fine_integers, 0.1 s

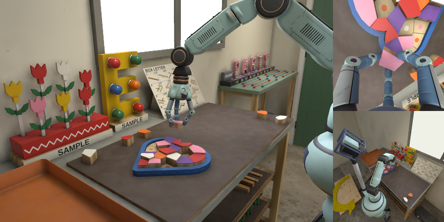R 518 260 124, -3 15 -99, 96 30 2, 38, tips 0 -26 146, 25 14 147, -24 13 146. Base. Camera -68 1036 481, 61 -73 -31, -77 -64 -2
51792,25952,12364,-17949,-24382,-1557,3844,0,-2569,14624,2472,1415,14666,-2396,1347,14604,0,0,0

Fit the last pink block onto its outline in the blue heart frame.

53000,32266,11607,-15488,-25916,-2126,2340,0,-2133,14443,1682,1096,14393,-1619,1097,14332,-1,18,0
